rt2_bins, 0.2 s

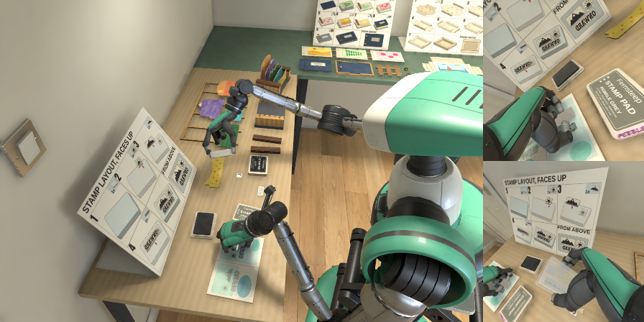R 634 -86 141, -42 55 -72, 90 37 -24, 56, tips 14 12 124, 24 82 125, 6 83 125, -10 43 56, -22 42 51. L 494 137 3, -1 -1 -100, -98 -21 1, 9, tips 18 -30 106, 18 -64 107, 6 -43 72, -10 -40 64, -21 -39 58. Base. Camera 262 630 878, 28 -66 -70, -92 -39 0

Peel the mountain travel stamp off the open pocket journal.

0 128 128 128 128 128 128 146 128 128 128 128 128 128 128 128 128 128 128 128 128 128 128 128 128 135 128 128 128 255 129 126 128 128 130 128 128 128 126 128 128 126 128 128 127 128 128 128
